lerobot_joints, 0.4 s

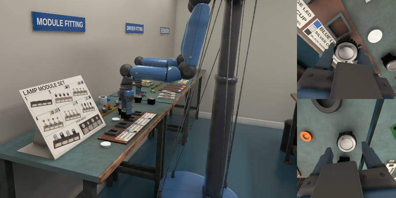R joints 9 4 88 0 -91 -13, 455 -275 884, 0 0 -100, 7 -100 0, 74. L joints 1 0 93 1 -93 35, 432 222 888, -1 -1 -100, 59 -81 1, 58. Torso joints 832. Base. Camera 134 1548 1314, 13 -96 -25, -99 -14 4
{"right_j1.pos": 9.0, "right_j2.pos": 3.6, "right_j3.pos": 88.0, "right_j4.pos": 0.0, "right_j5.pos": -91.4, "right_j6.pos": -13.2, "right_grip.pos": 79, "left_j1.pos": 1.5, "left_j2.pos": -0.4, "left_j3.pos": 93.3, "left_j4.pos": 0.8, "left_j5.pos": -93.1, "left_j6.pos": 34.5, "left_grip.pos": 62, "t1.pos": 831.6, "forward.pos": 0.0, "left.pos": 0.0, "turn_left.pos": 0.0}

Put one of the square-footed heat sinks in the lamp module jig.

{"right_j1.pos": 9.1, "right_j2.pos": 3.6, "right_j3.pos": 88.0, "right_j4.pos": 0.0, "right_j5.pos": -91.4, "right_j6.pos": -13.3, "right_grip.pos": 79, "left_j1.pos": 8.0, "left_j2.pos": 1.4, "left_j3.pos": 91.0, "left_j4.pos": 0.4, "left_j5.pos": -92.5, "left_j6.pos": 31.4, "left_grip.pos": 50, "t1.pos": 831.7, "forward.pos": 0.0, "left.pos": -0.2, "turn_left.pos": 0.0}
